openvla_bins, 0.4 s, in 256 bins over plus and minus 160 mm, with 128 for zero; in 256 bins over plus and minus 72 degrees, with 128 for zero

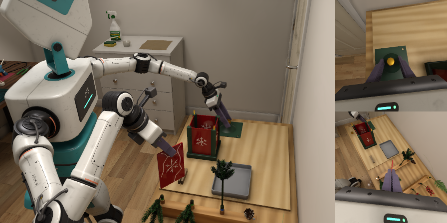R 7 120 963, 50 54 67, 58 37 -73, 2. L 302 52 1601, 54 78 31, -26 50 -83, 52. Base. Camera 924, -7 -86 -50

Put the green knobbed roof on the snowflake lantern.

128 128 128 128 128 128 0 128 128 128 128 128 128 24 128 128 128
